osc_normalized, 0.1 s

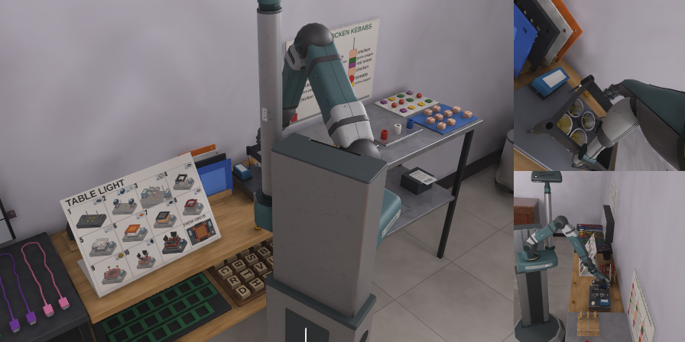R 366 489 141, 16 -6 -99, 34 94 -1, 96, tips 16 -19 120, 22 110 121, 5 109 124. Base. Camera -871 -412 1033, 66 52 -54, 60 -80 -3

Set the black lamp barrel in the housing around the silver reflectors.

[0.001, 0.001, -0.007, 0.000, 0.000, 0.000, -1.00, 0.000, 0.000, 0.000, 0.000, 0.000, 0.000, 0.000, 0.000, 0.000, 0.000, 0.000, 0.000]
